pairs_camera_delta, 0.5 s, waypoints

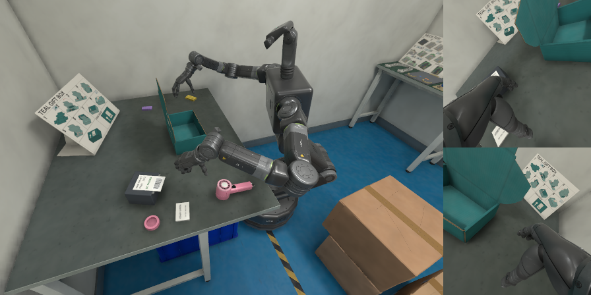R -235 -343 1294, 3 79 61, -89 29 -34, 96, tips 15 -12 123, 21 104 125, 4 106 125, -12 107 122, -28 105 102. L -121 95 857, 3 68 73, 95 20 -22, 96, tips 15 10 123, 24 -104 125, 6 -105 125, -10 -40 66, -21 -39 60. Base. Camera 1569, 2 -73 -68

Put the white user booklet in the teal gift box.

R: position x=+16 y=-74 z=+108 rotation rx=+4.5 ry=+33.8 rz=+31.1 thumb thumb_x=+0 thumb_y=+0 thumb_z=+0 index index_x=+0 index_y=+2 index_z=-1 middle middle_x=+0 middle_y=+0 middle_z=+0 little little_x=-1 little_y=+1 little_z=+0 | L: position x=-17 y=+103 z=-82 rotation rx=-2.8 ry=-20.4 rz=-16.1 thumb thumb_x=+0 thumb_y=+0 thumb_z=+0 index index_x=+0 index_y=+0 index_z=+0 middle middle_x=+0 middle_y=+0 middle_z=+0 ring ring_x=+1 ring_y=+0 ring_z=+0 little little_x=+0 little_y=+0 little_z=+0 | base forward=+0 left=+0 turn_left=+0.0
